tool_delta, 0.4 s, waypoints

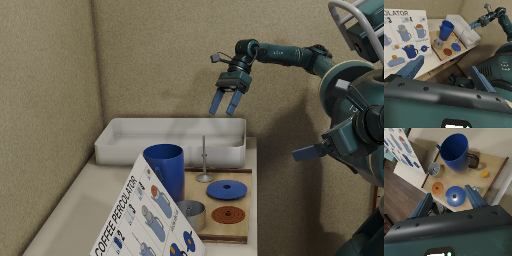R 70 516 1488, -42 76 -50, -53 24 81, 79. L 233 398 943, -46 50 74, 78 -17 60, 110. Base. Camera 771, -1 36 93, 100 4 0

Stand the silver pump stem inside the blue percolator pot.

R493532521479489523490 B499500500
